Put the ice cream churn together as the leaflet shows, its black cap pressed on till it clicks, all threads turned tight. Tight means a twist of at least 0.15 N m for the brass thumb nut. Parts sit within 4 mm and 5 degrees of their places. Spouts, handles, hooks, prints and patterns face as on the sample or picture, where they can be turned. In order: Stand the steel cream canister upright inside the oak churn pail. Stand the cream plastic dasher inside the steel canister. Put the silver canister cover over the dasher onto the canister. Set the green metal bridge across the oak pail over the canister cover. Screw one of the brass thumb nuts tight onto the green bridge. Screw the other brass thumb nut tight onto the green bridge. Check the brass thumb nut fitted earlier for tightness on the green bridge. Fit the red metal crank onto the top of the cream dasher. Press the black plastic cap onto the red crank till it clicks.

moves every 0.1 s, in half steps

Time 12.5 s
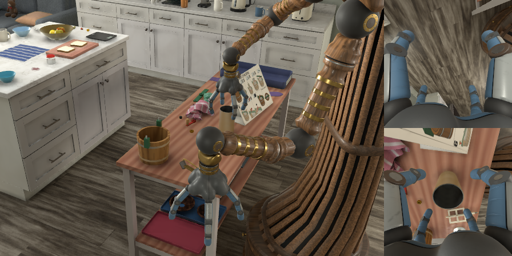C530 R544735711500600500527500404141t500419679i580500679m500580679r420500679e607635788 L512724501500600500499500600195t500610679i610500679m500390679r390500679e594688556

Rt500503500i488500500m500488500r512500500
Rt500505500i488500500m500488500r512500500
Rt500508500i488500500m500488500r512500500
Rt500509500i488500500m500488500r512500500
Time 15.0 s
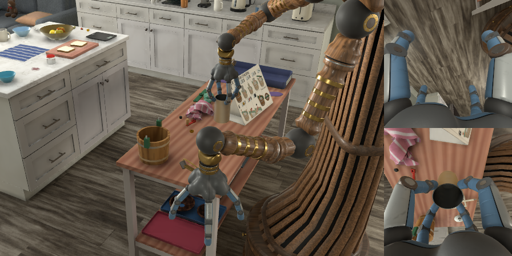C530 R535715704500600500529500404072t500454678i546499679m500545679r454499679e595631788 L512724501500600500499500600195t500610679i610500679m500390679r390500679e594688556

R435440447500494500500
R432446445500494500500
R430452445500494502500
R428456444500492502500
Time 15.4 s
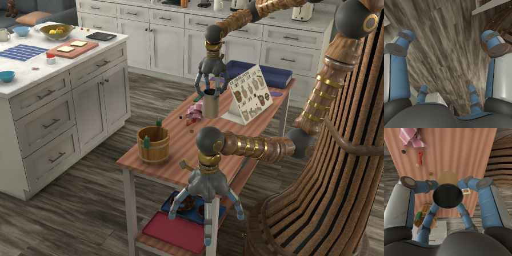C530 R520703693501600500533500406072t500454678i546499679m500545679r454499679e575629780 L512724501500600500499500600195t500610679i610500679m500390679r390500679e594688556

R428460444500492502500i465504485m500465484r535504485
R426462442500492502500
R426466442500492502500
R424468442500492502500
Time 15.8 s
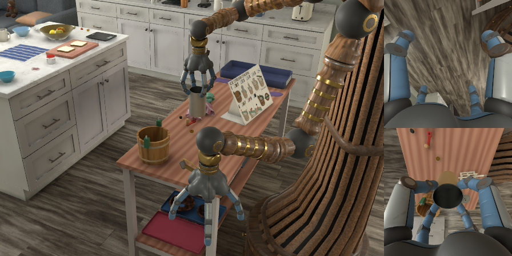C530 R503695680501600500539500408072t500454678i546499679m500545679r454499679e557626769 L512724501500600500499500600195t500610679i610500679m500390679r390500679e594688556

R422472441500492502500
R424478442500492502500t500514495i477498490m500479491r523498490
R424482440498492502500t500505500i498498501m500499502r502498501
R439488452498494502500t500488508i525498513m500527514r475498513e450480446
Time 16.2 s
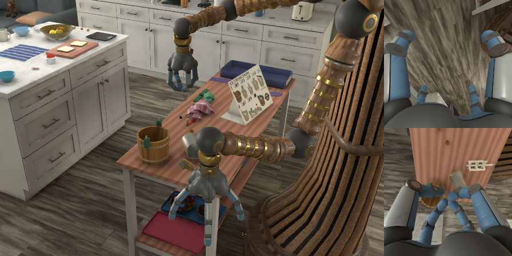C530 R486690667501600500545500411018t500475671i512500666m500512666r487500666e541622755 L512724501500600500499500600195t500610679i610500679m500390679r390500679e594688556

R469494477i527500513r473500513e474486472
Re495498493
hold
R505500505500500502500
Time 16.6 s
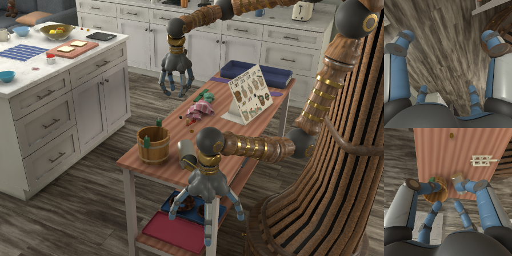C530 R482689664500600500546500411058t500461679i538500679m500539678r462500679e538620751 L512724501500600500499500600195t500610679i610500679m500390679r390500679e594688556

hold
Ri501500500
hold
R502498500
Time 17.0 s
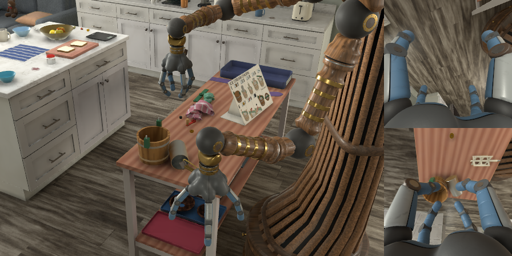C530 R482690664500600500546500411059t500461679i539500679m500539679r461500679e538620752 L512724501500600500499500600195t500610679i610500679m500390679r390500679e594688556

hold
hold
Rt500499501i501500501m500501501r498500500
Rt500488504i519500505m500512504r481500505
Rt500465506i556500504m500535506r444500504
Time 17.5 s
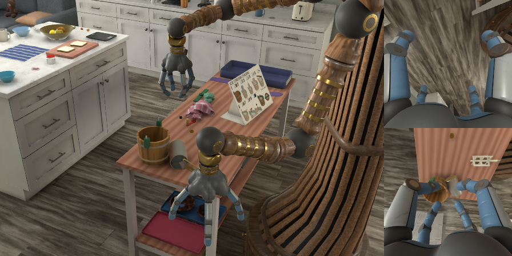C530 R482690664500600500546500411064t500458680i543500680m500542680r457500680e538620752 L512724501500600500499500600195t500610679i610500679m500390679r390500679e594688556

Rt500444502i586500489m500557502r414500490
Rt500445497i579500480m500557497r421500480
Rt500464494i547500481m500540494r453500481
Rt500485496i519500489m500519495
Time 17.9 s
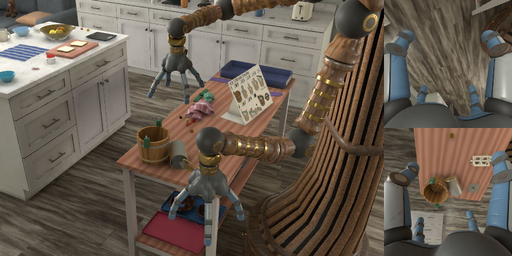C530 R482690664500600500546500411187t500396681i632500669m500603681r369500669e538620752 L512724501500600500499500600195t500610679i610500679m500390679r390500679e594688556

Rt500494498i514500489r486500489
Rt500497499
Rr491500493
R502496498500502500500t500508500i504500497m500497500
